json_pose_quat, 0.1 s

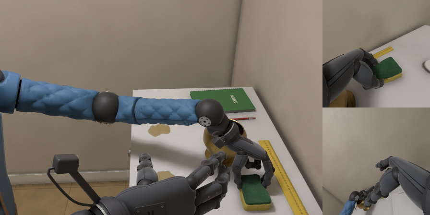R 560 -127 318, 31 92 -23, 95 -29 12, 96, tips 17 -13 122, 29 106 124, 6 107 125, -18 107 121. L 776 102 28, 5 -27 -96, -100 0 -5, 41, tips 17 -18 123, 26 -76 124, 6 -76 124, -13 -40 66. Camera 508 -513 671, 4 84 -55, 100 -5 0
{"right": {"position": [0.560, -0.127, 0.318], "rotation": [0.332, -0.606, -0.495, -0.526], "gripper": 0.096, "thumb": [0.017, -0.013, 0.122], "index": [0.029, 0.106, 0.124], "middle": [0.006, 0.107, 0.125], "ring": [-0.018, 0.107, 0.121]}, "left": {"position": [0.776, 0.102, 0.028], "rotation": [0.081, 0.699, -0.702, 0.114], "gripper": 0.041, "thumb": [0.017, -0.018, 0.123], "index": [0.026, -0.076, 0.124], "middle": [0.006, -0.076, 0.124], "ring": [-0.013, -0.040, 0.066]}}

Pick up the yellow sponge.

{"left": {"position": [0.767, 0.101, 0.042], "rotation": [0.080, 0.686, -0.714, 0.116], "gripper": 0.002, "thumb": [0.019, -0.042, 0.117], "index": [0.025, -0.062, 0.122], "middle": [0.006, -0.062, 0.121], "ring": [-0.013, -0.040, 0.063]}}
